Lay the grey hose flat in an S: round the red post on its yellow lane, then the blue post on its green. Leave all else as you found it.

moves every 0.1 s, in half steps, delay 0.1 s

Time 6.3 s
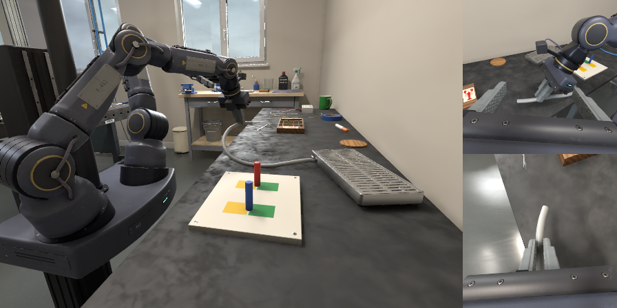C518 R505544492522589540588500452011e432483419 L493510511561532427423500436110e405466501

R396464458492464503500
R400472450492464503500
R401474441491464504500
R408480434490464503500
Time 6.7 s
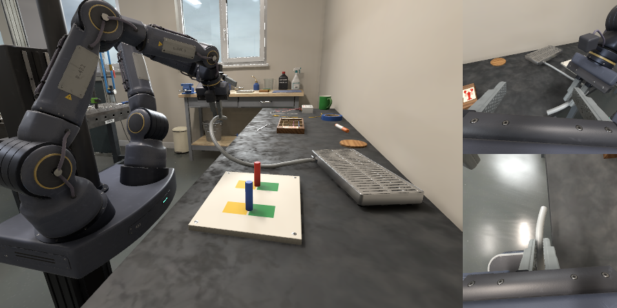C518 R483537483510591540597499477011e420469407 L493510511561532427423500436110e405466501

R412486426488464501500
R419488418488466501500
R426490411490466500500
R434490402489466498500
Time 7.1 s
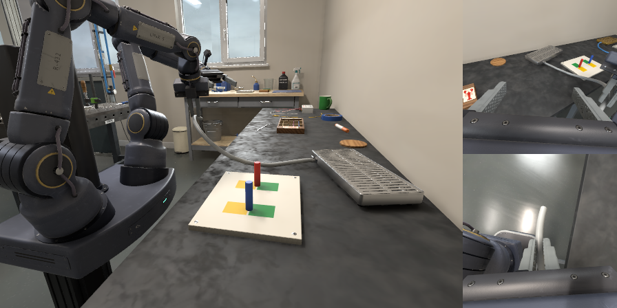C518 R464533468500594535600499504011e411460393 L493510511561532427423500436110e405466501

R442492399489466498500
R448492394489466498500
R457492395490468497500
R462494391490468497500
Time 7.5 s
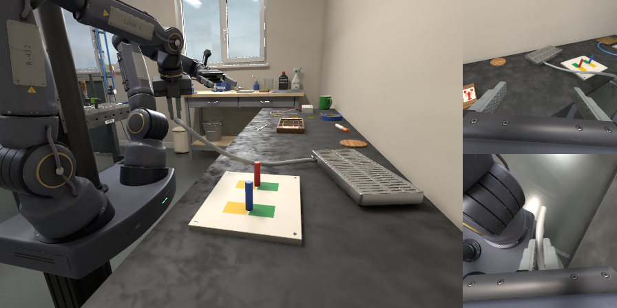C518 R451532446493596527596498529011e404456374 L493510511561532427423500436110e405466501

R466496391492468499500
R472496386493466500500
R479498388496464501500
R486512394498464504500
